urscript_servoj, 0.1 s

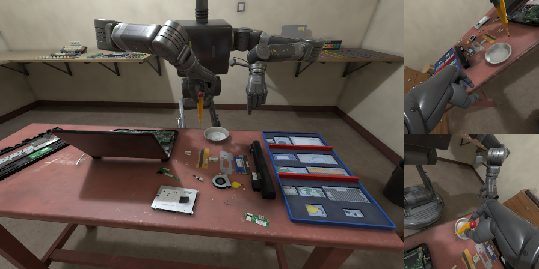R joints 111 28 -100 73 140 -83 -72, 505 -79 165, -13 -2 -99, -42 90 4, 8, tips 15 30 124, 16 60 126, 7 45 63, -10 43 56, -22 41 51. L joints 91 53 -86 131 51 -72 63, 450 133 77, 0 0 -100, -94 33 0, 9, tips 15 -30 125, 15 -64 126, 6 -43 75, -10 -40 66, -21 -39 60. Torso joints 175. Base. Camera 1098 -164 399, -83 12 -54, 16 99 -2
servoj([1.9385, 0.4922, -1.7379, 1.2776, 2.4398, -1.4403, -1.2567]) # right
rq_move(234) # right
set_thumb([0.015, 0.030, 0.124]) # right
set_index([0.016, 0.060, 0.126]) # right
set_middle([0.007, 0.045, 0.063]) # right
set_ring([-0.010, 0.043, 0.056]) # right
set_little([-0.022, 0.041, 0.051]) # right
servoj([1.5873, 0.9261, -1.5086, 2.2855, 0.8888, -1.2571, 1.1049]) # left
rq_move(230) # left
set_thumb([0.015, -0.030, 0.125]) # left
set_index([0.015, -0.064, 0.126]) # left
set_middle([0.006, -0.043, 0.075]) # left
set_ring([-0.010, -0.040, 0.066]) # left
set_little([-0.021, -0.039, 0.060]) # left
set_torso([0.175])
set_base([0.000, 0.000, 0.0000])

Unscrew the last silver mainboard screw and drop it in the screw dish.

servoj([2.0085, 0.6625, -1.7873, 1.5142, 2.4086, -1.2064, -0.9867]) # right
rq_move(255) # right
set_thumb([0.016, 0.040, 0.122]) # right
set_index([0.017, 0.051, 0.123]) # right
servoj([1.5882, 0.9252, -1.5081, 2.2876, 0.8885, -1.2594, 1.1071]) # left
set_thumb([0.015, -0.029, 0.124]) # left
set_middle([0.006, -0.044, 0.074]) # left
set_ring([-0.010, -0.039, 0.066]) # left
set_little([-0.021, -0.039, 0.059]) # left
set_base([0.000, 0.000, -0.0003])
